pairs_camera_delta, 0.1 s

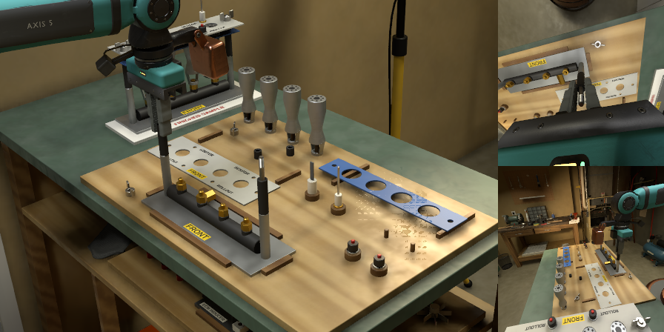R -153 -69 1376, 5 87 48, -64 -34 69, 15. Camera 1608, -5 -87 -48

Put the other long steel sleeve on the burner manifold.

position x=+0 y=+1 z=+1 rotation rx=+0.0 ry=-0.1 rz=+0.1 grip=+15
